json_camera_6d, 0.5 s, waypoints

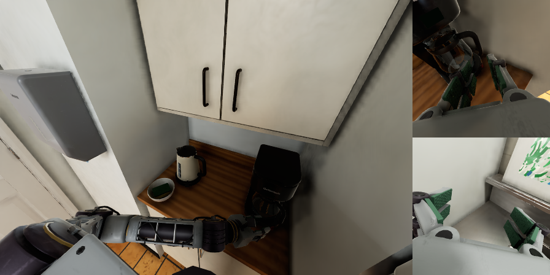R 658 196 176, -20 -17 96, 97 7 21, 112. L 209 351 543, 82 24 52, 37 47 -80, 34. Camera 724, 0 -85 -52
{"right": {"position": [0.658, 0.196, 0.176], "rotation": [0.105, -0.982, -0.155, 0.974, 0.071, 0.214], "gripper": 0.112}, "left": {"position": [0.209, 0.351, 0.543], "rotation": [0.440, -0.848, -0.297, 0.372, 0.472, -0.799], "gripper": 0.034}}

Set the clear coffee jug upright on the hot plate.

{"right": {"position": [0.659, 0.196, 0.177], "rotation": [0.105, -0.982, -0.154, 0.974, 0.071, 0.213], "gripper": 0.112}, "left": {"position": [0.206, 0.351, 0.541], "rotation": [0.432, -0.848, -0.307, 0.372, 0.478, -0.796], "gripper": 0.034}}
